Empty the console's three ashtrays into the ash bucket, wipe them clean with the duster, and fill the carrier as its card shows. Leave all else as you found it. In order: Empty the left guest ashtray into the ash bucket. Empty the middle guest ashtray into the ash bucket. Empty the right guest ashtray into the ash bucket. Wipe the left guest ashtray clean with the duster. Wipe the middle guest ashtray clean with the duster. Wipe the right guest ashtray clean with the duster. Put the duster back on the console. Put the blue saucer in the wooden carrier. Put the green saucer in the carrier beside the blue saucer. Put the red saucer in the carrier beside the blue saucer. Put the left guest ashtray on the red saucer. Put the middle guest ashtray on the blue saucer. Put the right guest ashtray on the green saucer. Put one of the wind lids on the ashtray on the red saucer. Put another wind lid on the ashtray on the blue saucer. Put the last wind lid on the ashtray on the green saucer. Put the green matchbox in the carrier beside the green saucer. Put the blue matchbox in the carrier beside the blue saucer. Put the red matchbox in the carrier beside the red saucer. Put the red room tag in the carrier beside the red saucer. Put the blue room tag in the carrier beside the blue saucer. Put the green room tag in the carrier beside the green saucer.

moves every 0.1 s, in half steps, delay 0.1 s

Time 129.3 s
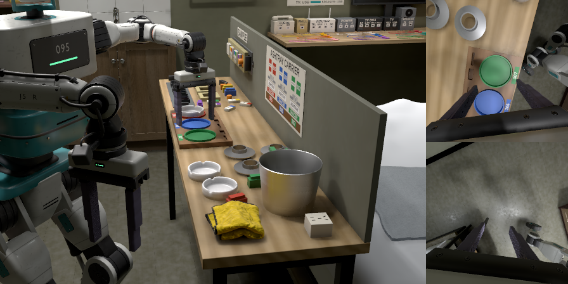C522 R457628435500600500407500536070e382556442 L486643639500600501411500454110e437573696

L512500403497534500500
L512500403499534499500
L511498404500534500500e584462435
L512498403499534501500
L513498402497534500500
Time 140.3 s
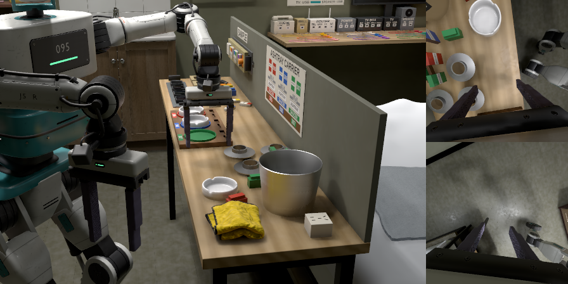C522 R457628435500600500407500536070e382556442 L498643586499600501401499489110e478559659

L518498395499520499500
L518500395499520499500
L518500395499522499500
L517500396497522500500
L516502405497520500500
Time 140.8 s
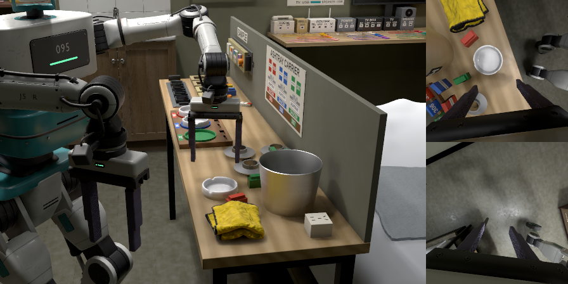C522 R457628435500600500407500536070e382556442 L502643556500600501400500510110e487558630

L514502417499516499500
L510510445499510499500
L506516473499504499500
L506512492
hold
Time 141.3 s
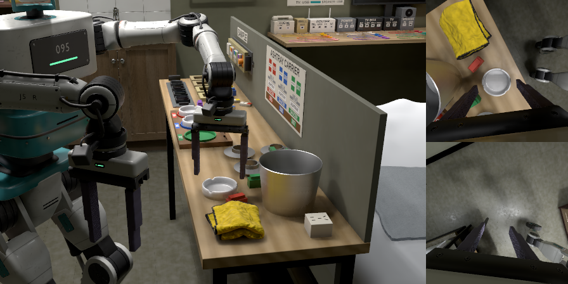C522 R457629435500600500407500536070e382556442 L505645540500600500402500520110e487561612

L500500500
hold
hold
L500508500
L500520500
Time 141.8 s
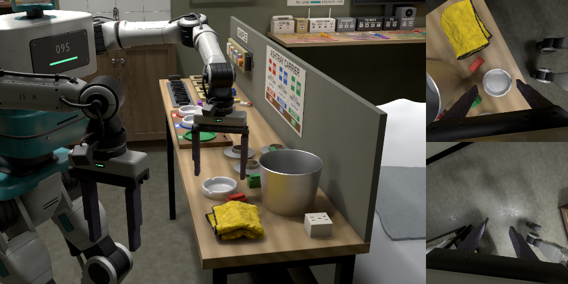C522 R457629435500600500407500536070e382556442 L505645540500600500402500520110e487561612

L499532499
L499536499
L500532500
L499522501
L500510500
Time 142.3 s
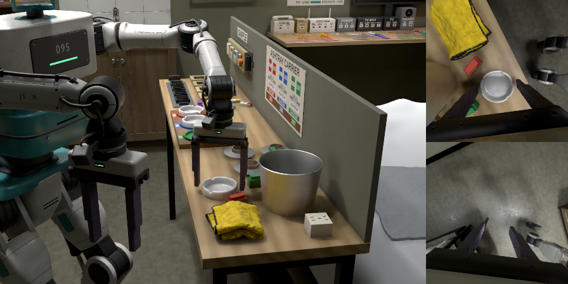C522 R457629435500600500407500536070e382556442 L505653540500600500402500520110e487566610

L500504500
hold
L500500500500500500460
L500500500500500500460
L500500500500500500460
hold
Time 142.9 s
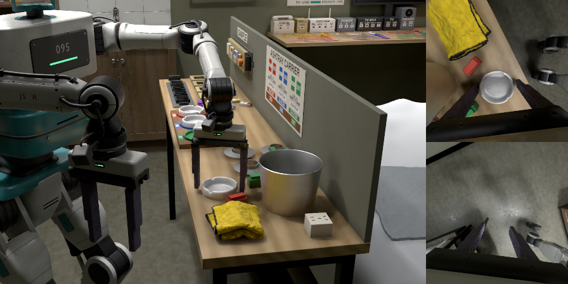C522 R457629435500600500407500536070e382556442 L505654540500600500402500520110e487566610

L500500500500500500460
L500500500500500500490
L500500500500500500490
L500500500500500500490
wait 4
L500486503
L500472506
L496460525499494499500
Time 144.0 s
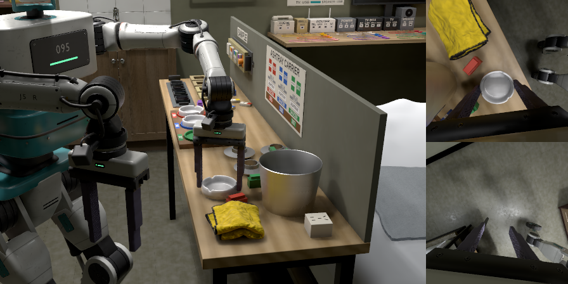C522 R457629435500600500407500536070e382556442 L505652540500600500402500520095e487566611

L492454551497488500500
L488468579496482501500e501470588
L484486595496478501500
L482494602496474501500
L483494604497474500500
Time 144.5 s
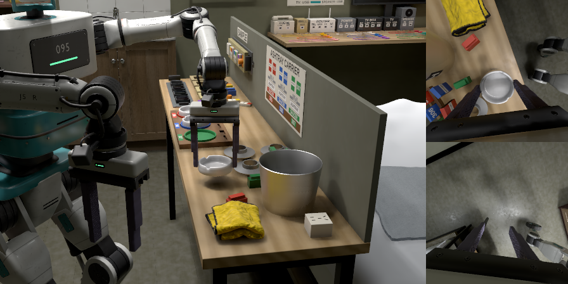C522 R457629435500600500407500536070e382556442 L502645559501600496400501504095e487559630

L482494605497476500500
L483494604497476500500
L483494604496474501500
L483494604496474501500
L483496604496476498500
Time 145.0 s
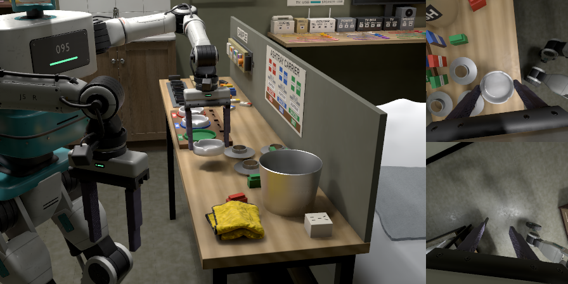C522 R457629435500600500407500536070e382556442 L497643588503600492402501480095e477560662

L483494604496476498500
L483494604497474500500
L483494604497474500500
L483494604496476501500
L485496600496476501500
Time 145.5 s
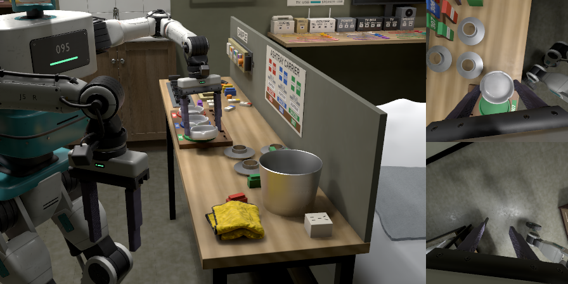C522 R457629435500600500407500536070e382556442 L492642617507599488410501457095e453567688

L487498584497480500500e412534534
L490502563500486500500
L495508534500492500500
L498514513
L500516503
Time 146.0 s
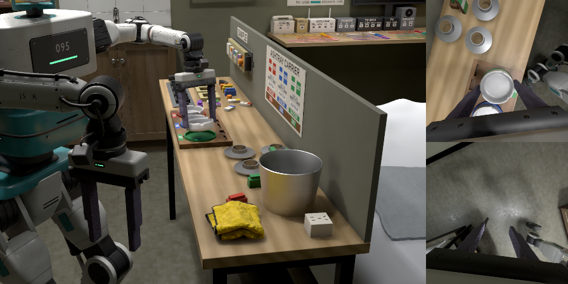C522 R457629435500600500407500536070e382556442 L490643634508599487417500445095e432575697

L501514501
hold
hold
hold
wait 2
L500506497
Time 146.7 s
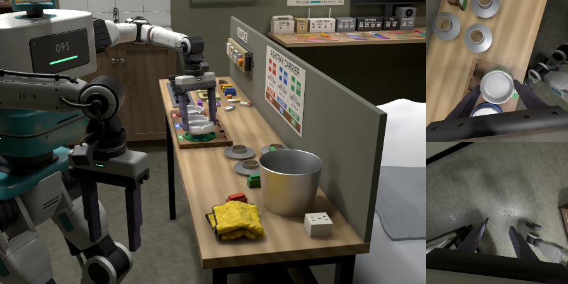C522 R457629435500600500407500536070e382556442 L490645634508599487417500445095e432575697

L500512497
L500512497
L500510500
L498506504
L498504504
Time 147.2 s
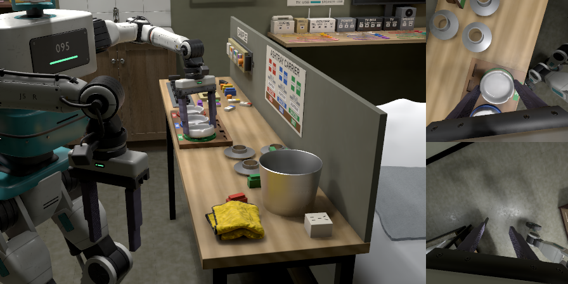C522 R457629435500600500407500536070e382556442 L490648634508599487417500445095e432574697

L499504501507500505500
L500508500514500509500
L500510497518500511500
L500508497517500509500
L501504499510500505500
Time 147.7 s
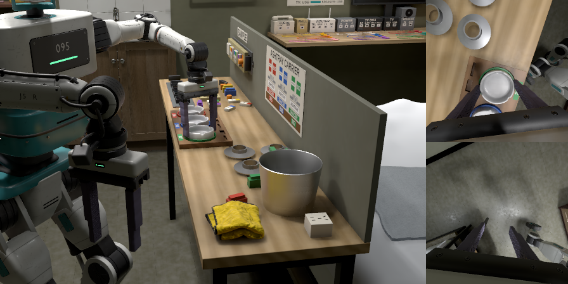C522 R457629435500600500407500536070e382556442 L489650634502600497417500445095e440571694

hold
L500500500500500500500
hold
L500500500500500500510
hold
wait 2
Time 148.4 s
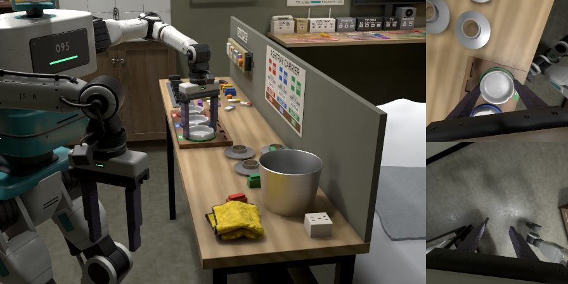C522 R457629435500600500407500536070e382556442 L490650634500600500417500445095e444570693

hold
hold
L500498500
L500488500
L503474497500500500460
L519466483500496500460
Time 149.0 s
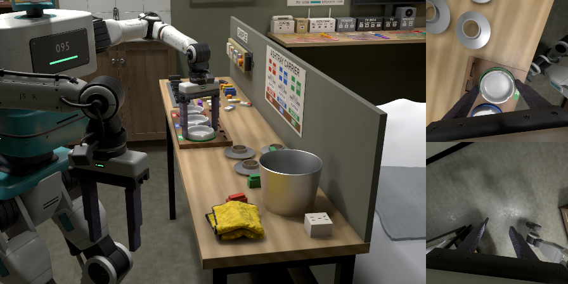C522 R457629435500600500407500536070e382556442 L490649634500600500417500445105e444570693

L540466464500490500460
L562478447501484501500
L576492434500482500478
L580500428500482500500
L579500429500482500500
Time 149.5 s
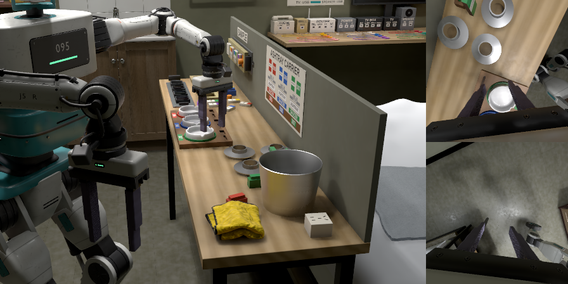C522 R457629435500600500407500536070e382556442 L502643623500600500423500436064e459565683

L573502434499482499500e565478425
L565506444499484499500
L544512463500490497500
L521518481
L507512496
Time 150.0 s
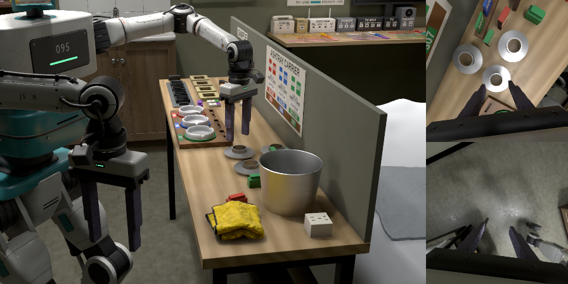C522 R457629435500600500407500536070e382556442 L520644607499600501433500425064e476560664

L503506500499500499500
L500502500
hold
hold
hold
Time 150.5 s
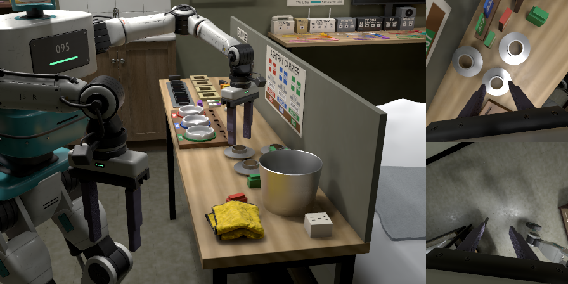C522 R457629435500600500407500536070e382556442 L521646606500600500434500425064e476561664

L500508500
L500516500
L499526501
L500534500
L500530500
L500520500
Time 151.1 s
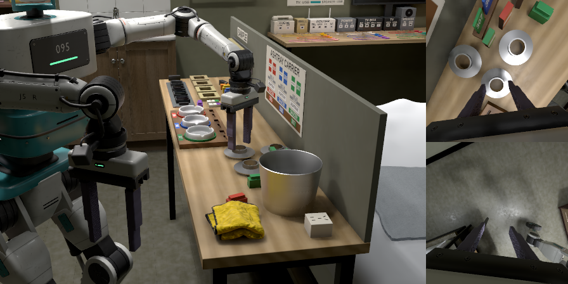C522 R457629435500600500407500536070e382556442 L521651606500600500434500425064e477563663

L500510500
hold
hold
L500500500500500500460
L500500500500500500460
L500500500500500500460
